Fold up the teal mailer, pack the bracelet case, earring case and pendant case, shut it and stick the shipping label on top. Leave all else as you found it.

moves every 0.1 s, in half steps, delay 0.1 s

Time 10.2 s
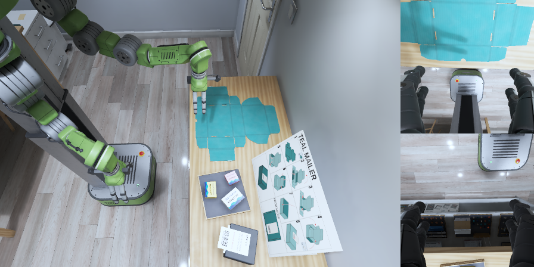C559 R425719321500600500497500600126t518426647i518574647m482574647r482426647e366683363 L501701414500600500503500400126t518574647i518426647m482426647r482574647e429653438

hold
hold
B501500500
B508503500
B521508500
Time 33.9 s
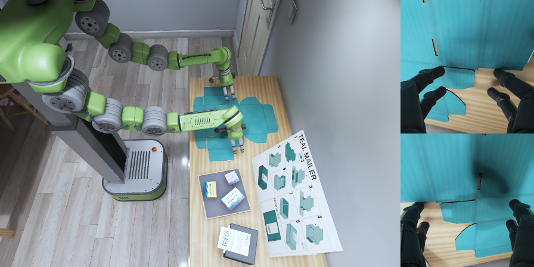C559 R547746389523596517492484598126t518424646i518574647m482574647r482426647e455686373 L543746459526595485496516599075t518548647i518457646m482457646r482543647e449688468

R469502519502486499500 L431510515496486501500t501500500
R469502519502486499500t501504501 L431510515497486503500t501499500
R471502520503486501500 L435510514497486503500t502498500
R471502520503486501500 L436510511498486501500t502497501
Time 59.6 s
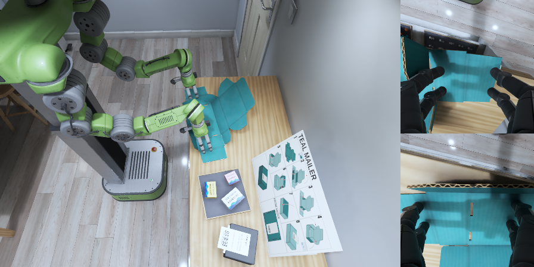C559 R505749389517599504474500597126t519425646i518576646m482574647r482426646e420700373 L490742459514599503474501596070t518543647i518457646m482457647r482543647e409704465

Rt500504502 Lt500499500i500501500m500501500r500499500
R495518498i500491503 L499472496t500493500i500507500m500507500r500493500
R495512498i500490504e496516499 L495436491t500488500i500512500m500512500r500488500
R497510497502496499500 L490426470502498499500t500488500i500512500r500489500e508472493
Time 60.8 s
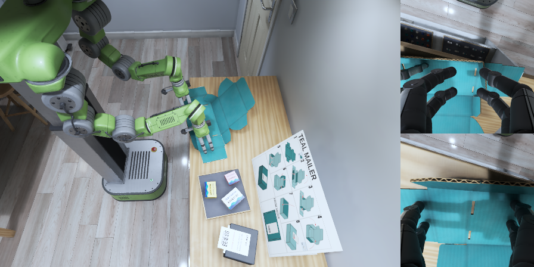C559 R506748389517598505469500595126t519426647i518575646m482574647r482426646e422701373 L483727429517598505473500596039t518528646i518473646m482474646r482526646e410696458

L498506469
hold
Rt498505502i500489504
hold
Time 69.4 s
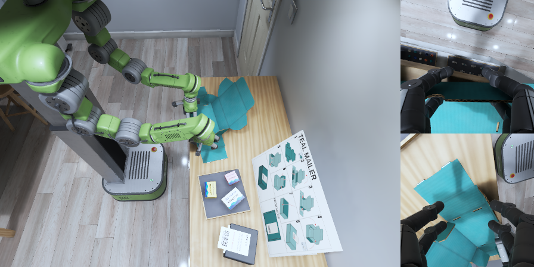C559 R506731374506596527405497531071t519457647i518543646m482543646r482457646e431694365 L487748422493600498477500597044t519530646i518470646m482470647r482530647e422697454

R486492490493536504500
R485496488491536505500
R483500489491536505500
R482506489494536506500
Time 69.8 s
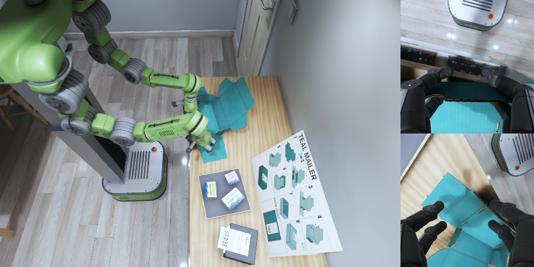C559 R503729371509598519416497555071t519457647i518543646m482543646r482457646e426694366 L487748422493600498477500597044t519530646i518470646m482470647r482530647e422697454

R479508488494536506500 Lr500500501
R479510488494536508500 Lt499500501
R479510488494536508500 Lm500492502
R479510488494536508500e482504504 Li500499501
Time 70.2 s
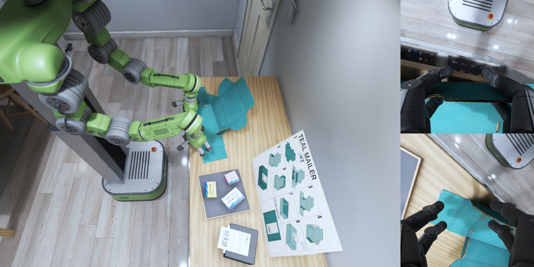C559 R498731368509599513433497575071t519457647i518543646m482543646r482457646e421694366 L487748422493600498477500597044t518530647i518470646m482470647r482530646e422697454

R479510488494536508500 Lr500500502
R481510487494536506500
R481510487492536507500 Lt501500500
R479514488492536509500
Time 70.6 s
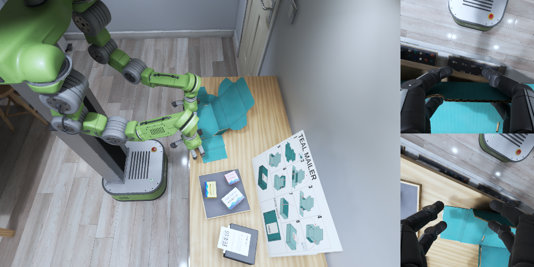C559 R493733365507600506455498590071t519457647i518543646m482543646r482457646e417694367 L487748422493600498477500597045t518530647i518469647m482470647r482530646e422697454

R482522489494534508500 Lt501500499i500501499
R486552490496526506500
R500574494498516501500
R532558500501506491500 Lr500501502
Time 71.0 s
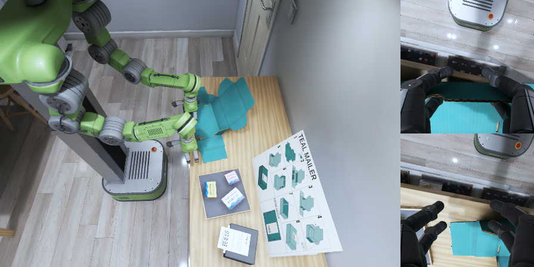C559 R489740363503600501476500597071t519457647i518543646m482543646r482457646e414695367 L487748422493600498477500597044t519530646i518470647m482470647r482530646e422697454

R560524509503500484500
R572504518503500484500
R567502524502500489500
R562500527
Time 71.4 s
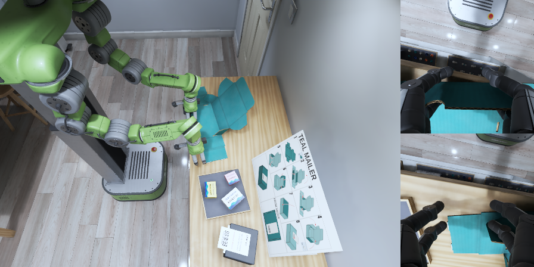C559 R500745365512599503477500597071t519457647i518543646m482543646r482457646e417700367 L487748422493600498477500597044t519530646i518470646m482470647r482530646e422697454

R557500529
R550500540
R538500550
R518500559
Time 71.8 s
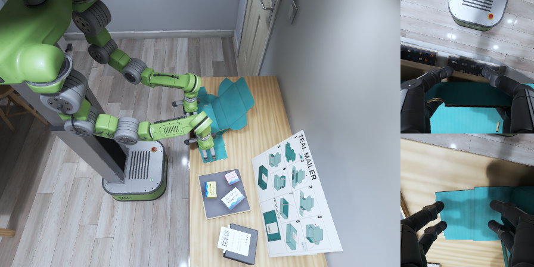C559 R511745372513599503477500597071t519457647i518543646m482543646r482457646e427698369 L487748422493600498477500597044t519530646i518470646m482470647r482530646e422697454

R500500563
R487502560 Lr500501502
R480502551i500500501
R475502538
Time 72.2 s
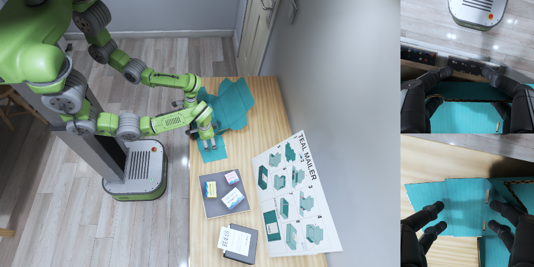C559 R511745384514599503477500597070t519457647i518543646m482543646r482457646e428697372 L487748422493600498477500597044t519530646i518470646m482470647r482530646e422697454

R477502520
R502502487i500501500
R527500450 Lr500502502
R533488423
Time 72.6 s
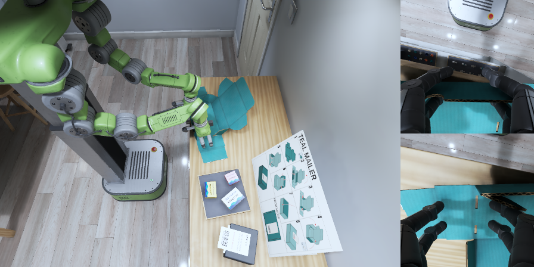C559 R508745386514599503477500597070t519457647i518543647m482543646r482457646e425698373 L487748422493600498477500597044t519530646i518470646m482470647r482530646e422697454

R523480418 Lt499500501
R512484447 Li500500501
hold
R502502499
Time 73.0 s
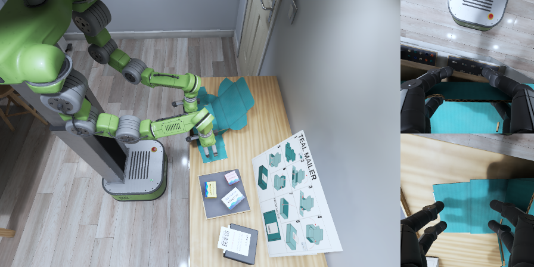C559 R512742373514599504477499597071t519457647i518543647m482543646r482457646e429696369 L487748422493600498477500597045t518530647i518470647m482470647r482530646e422697454

R503502501
hold
Lt501500499
Rm500499500r500501500 Li500501499
R516480505t500506500i500494500m500495500r500505500 L497524503498500511500r500502502
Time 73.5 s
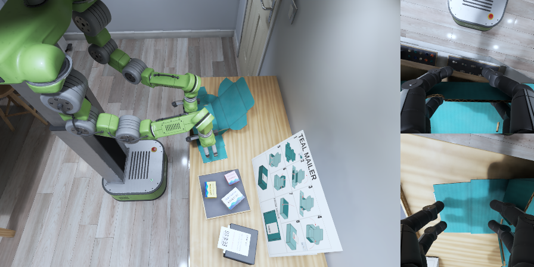C559 R512742373514599503477500597071t519457647i518543647m482543646r482457646e429696369 L487748422493600498477500597044t518530647i518470647m482470647r482530646e422697454

R536446511499500503500t500510500i500490500e544470506 L499522503496500520500m500491502
R537436534499502504500t500505500m500495500r500505500e551468512 L501522502495500527500
R518458566t500505500i500495500m500495500r500505500e527474524 L501522502493502530500i500499500e527490497
R496482588t500503500i500497500m500495500r500505500e506490517 L497522503493500523500t500499500r500502502e533492497
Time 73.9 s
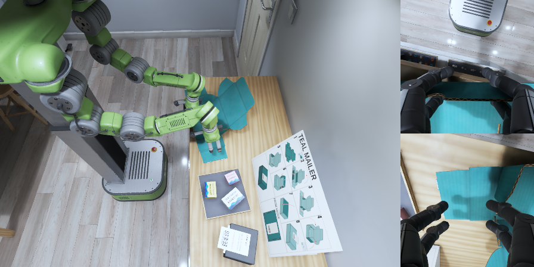C559 R517733376512599503478500597056t519464647i518536647m482539646r482461646e436691371 L487747422484599496477500597043t519530646i518471646m482470646r482530646e427694453

R485494598t500501500m500499500r500501500e491494535 Le515500501
R485498575t500507499i500489498m500491499r500509499
Rt500501500i500499500m500498500r500502500
Rt500505499i500494498m500493499r500507499
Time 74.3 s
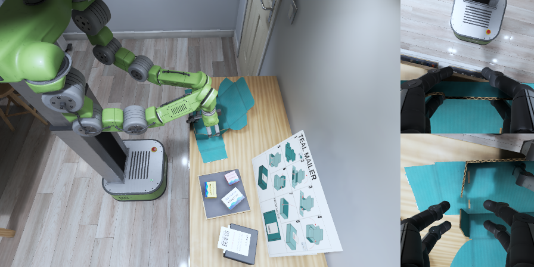C559 R515731392512599503478500598052t519466647i518533647m482535646r482465646e435689377 L488747422476597494477500597043t519529646i518470646m482470646r482530646e431692453

Rt500498501i500505501m500502501r500498501 Lt500501500
Rt500498500
Lr500503502
Rt500501500i500499500m500499500r500501500
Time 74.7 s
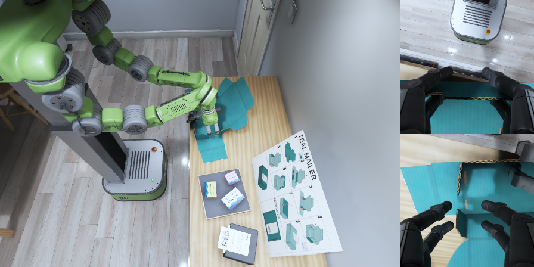C559 R515731394512599503478500598047t519468647i518531647m482532647r482468647e435689377 L488747422476597494477500597044t519530646i518470646m482470647r482530646e431692453

R502514495t500505500i500494500m500495500r500505500
R505536490 Lt499500501
R506548487t500505500i500495500m500495500r500505500
R505546490t500505500i500494500m500495500r500505500
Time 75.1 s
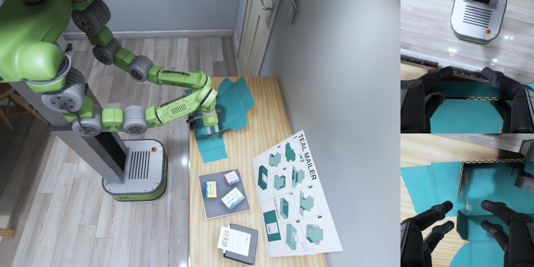C559 R515734393512599503478500598041t519471647i518528647m482529647r482471647e435691377 L488747422476597494477501597044t519530646i518470646m482470647r482530646e431692453

R502532495t500505500i500494500m500495500r500505500
R501516502t500505500i500494500m500495500r500505500
R499504504t500505500i500494500m500495500r500505500 Li500499501r500503503
R499502504t500505500i500494500m500495500r500505500
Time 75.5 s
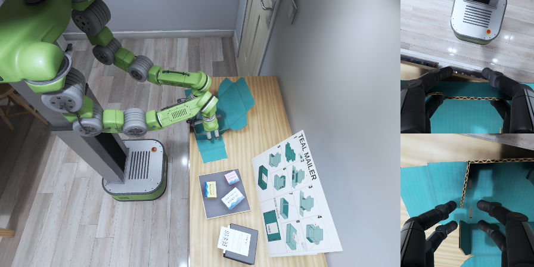C559 R515741392512599503478500598031t519476647i518523647m482524647r482475647e434693376 L488747422476597494477501597044t518530647i518470646m482470647r482530646e431692453

Rt500505500i500494500m500495500r500505500 Lt501500499
Rt500505500i500494500m500495500r500506500
Rt500505500i500494500m500494500r500506500 Li500501500
Rt500505500i500494500m500494500r500506500
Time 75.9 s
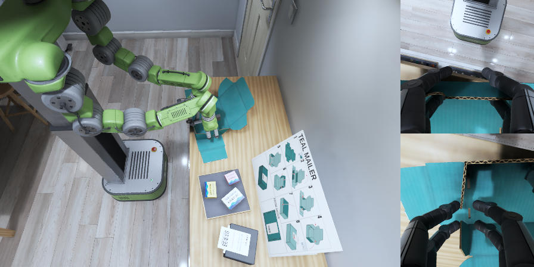C559 R515741392512599503478500598017t519483647i518516647m482518647r482481647e434693376 L488747422476597494477500597045t518530647i518469647m482470647r482530646e431692453

Rt500505500i500494500m500494500r500506500
Rt500505500i500494500m500494500r500506500 Li500501499r500504502
Rt500505500i500494500m500494500r500506500
Rt500505500m500494500r500506500 Li500501499
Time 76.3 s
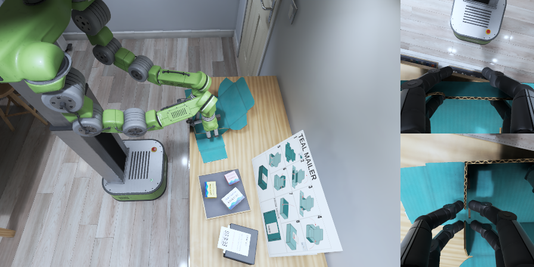C559 R515741392512599503478500598004t519489647i518509647m482512647r482488647e434693376 L488747422476597494477500597045t519530646i518470647m482470647r482530647e431692453

Rt500501500i500498500m500494500r500506500
Rt500503498i500495497m500496498r500504498
Rt500506497i500489495m500492496r500509496
Rt500510495i500485492m500488493r500513493
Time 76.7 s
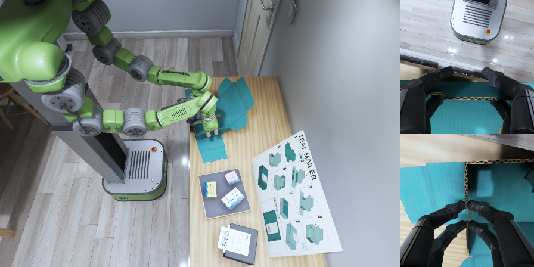C559 R515741392512599503478500598001t519491647i518507648m482508648r482491648e434693376 L488747422476597494477500597043t519530646i518471646m482470647r482530646e431692453

Rr500513493
Rm500488494 Li500499500
Ri500487494r500512494
Lr500504503
hold
R500498500 Lt499500501
hold
Li500499501
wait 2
R495504498t500508496m500489495r500511495 Lt500499499
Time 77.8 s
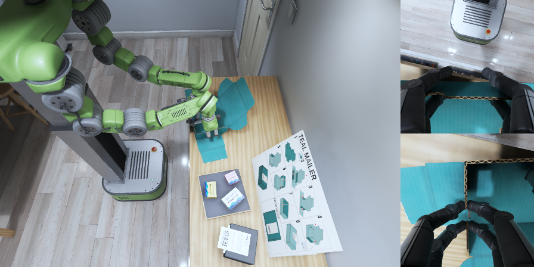C559 R515741392512599503478500598000t519492646i518506647m482507646r482493646e434693376 L488747422476597494477500597045t518530647i518469647m482470647r482530647e431692453

R490512497t500507497i500489495m500491496r500509496 Li500501500m500490502r500505503
R485518499496500501500i500490495m500492496r500508496 Lt501499499
R481526500495500504500t500506498i500491496m500493497r500507497
R481530506492500509500i500492497 Lt501500500r500505502
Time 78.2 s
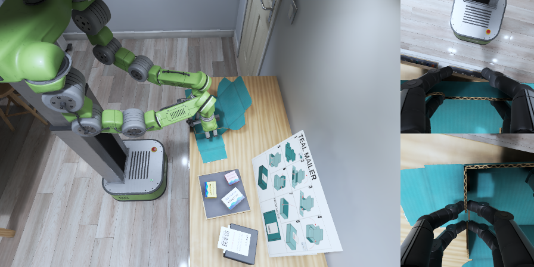C559 R514742392512599502478501598000t518491646i518506646m482507646r482492646e433694376 L488747422476597494477500597044t518529646i518470647m482470647r482530647e431692453

R485530511492500513500t500505498m500494497r500507497 Lt500501500m500491501
R489528518493500515500m500495498
R492528520493500515500i500493497r500506498
R496532514
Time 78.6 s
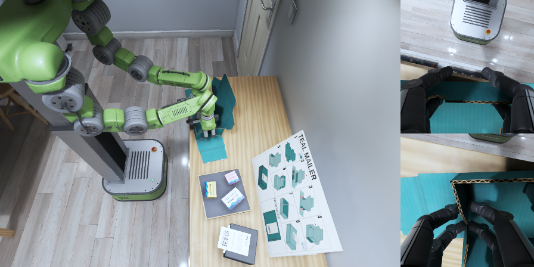C559 R511746395504600497478504597000t518490647i518505646m482507646r482492646e434694378 L488747422476597494477500597044t519530646i518470647m482470646r482530646e431692453

R498536507i500495498 Lm500491502
R498530501
Ri500494498m500494498r500507497 Lr500506503
hold
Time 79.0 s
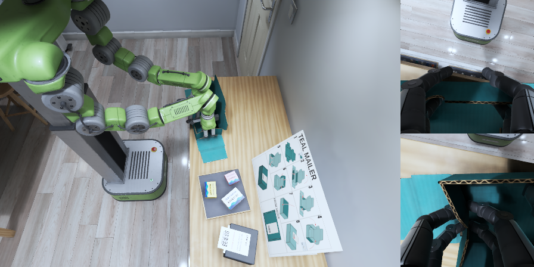C559 R511749396502600495478505597000t518490646i518505646m482507646r482492646e436693380 L488747422476597494477500597044t519530646i518470647m482469646r482529646e431692453

hold
Rt501509496i500489495m500489495r500512495 L500482500501502502500t500506500i500494499m500485501r500513502
Rt501514494i500483492m500483492r500518491 L504438505501502497500t500512501i500489500m500478501r500521502
Rt500515494i500481491m500482491r500519491 L513406521496500489500t500512500i500488499m500485499r500516499
Rt500515494r500519491 L511408545493498486500t500508500i500491500m500498499r500505498
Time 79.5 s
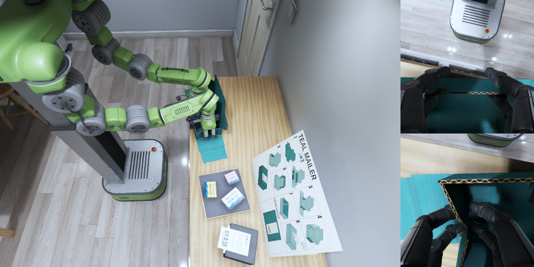C559 R511749396502600495477505597000t518490646i518504645m482507645r482492646e436693380 L488739423478598495478500598059t519538647i518463647m482454648r482543649e431689453

Ri500482491 L508426573488498483500m500505499r500498498
Rm500482491 L507446595485498482500r500496499
L505468608482500483500m500504500
L505482613478502486500
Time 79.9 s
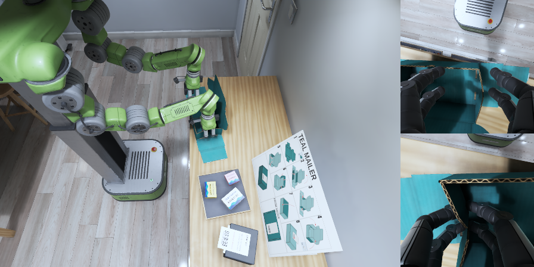C559 R511749396502600495478505597000t518490646i518504645m482507645r482493646e436693380 L490726436490599487477511597070t519543647i518457647m482455647r482544646e424685460

L501496614475504488500
L502506616475506488500
L501512614475506489500
L498516611473506490500
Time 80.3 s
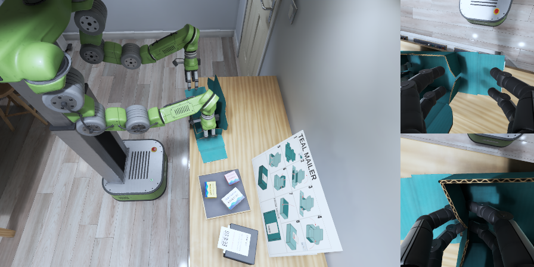C559 R511749396502600495478505597000t518490646i518504645m482507645r482493646e436693380 L490724459500595470482530594070t519543647i518457647m482457647r482544646e418688470

L484530601475504494500
L467550589478504499500
R496524499503500490500 L454564575482502502500
R494522500506500481500 L449572562482502504500
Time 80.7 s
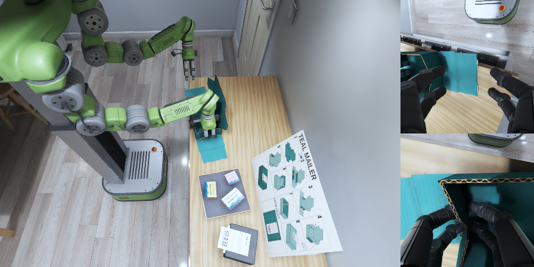C559 R511749396502600495478506597000t518490646i518504645m482507645r482493646e436693380 L485731481502587451487549586070t519543647i518457647m482457647r482544646e416690478

R493522498508500474500 L453586541478498497500
R493522498507500472500 L465596521473496488500
R491522499507500472500 L472606505473494484500
R493522498508498474500 L480608498480494484500
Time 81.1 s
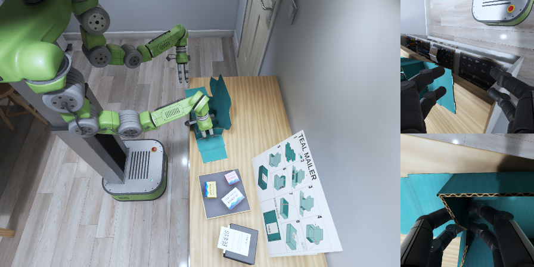C559 R511748396517598498478506597000t519491646i518504645m482506645r482492646e427698377 L477746488505578438488562577070t519543647i518457647m482457647r482544646e412698482

R493522498507498483500 L492608488489494487500
L502602476498496488500
L511568458
R497526499501500497500 L514526447
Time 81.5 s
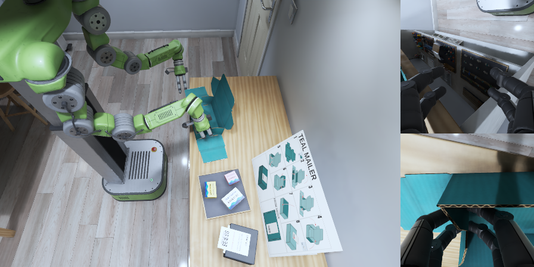C559 R510747396529596501479505598000t519491646i518504645m482505645r482491647e420702375 L475770485515569430493572569070t519543647i518457647m482457647r482544646e409708481

L510490456
L507468477502498499500
L505460490
L504460492
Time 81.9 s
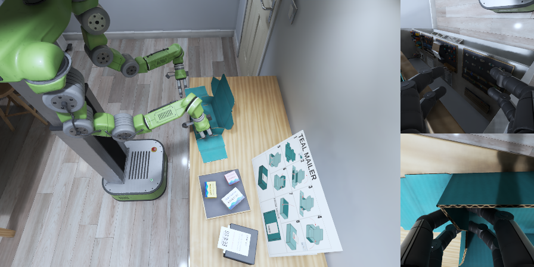C559 R511747396529596501479506598000t519491646i518504645m482505645r482491647e420702375 L476767478516571431493571571070t519543647i518457647m482457647r482544646e406709477

L504458492499502504500
L504456494498504507500
L505454496499504509500
L505456496497504510500
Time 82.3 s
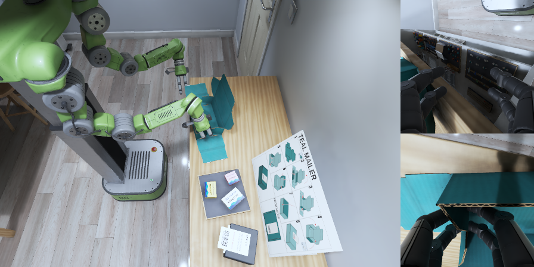C559 R511747396529596501479506598000t519491646i518504645m482505645r482491647e420702375 L477758477514571431492571570070t519543647i518457647m482458647r482544646e405707477

L508456491497504510500m500498499
L509458484497504510500
R496526499 L509458482499504509500
L510458480499504509500m500496500
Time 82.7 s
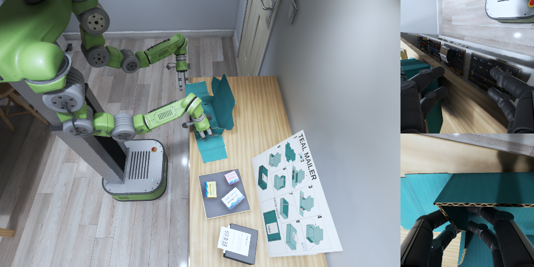C559 R511747396529596501479506598000t518491646i518504644m482505645r482491647e420702375 L477749475507570429489571570070t519543647i518457647m482459646r482544646e408702478

L520452472501504508500
L529446462502502506500
L540448457505502502500m500496500
L548454456508500499500m500496500
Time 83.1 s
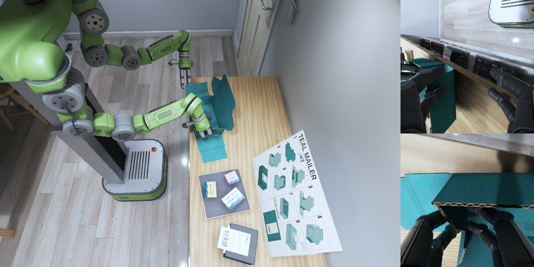C559 R511747396529596501479506598000t518491646i518504645m482505645r482491647e420702375 L482739469503572430487570571070t519543647i518457647m482458646r482544646e411697478

L555464456509498497500m500495500
L556472460512496492500
L552480461513496489500m500501500
L547484463515496489500r500499500
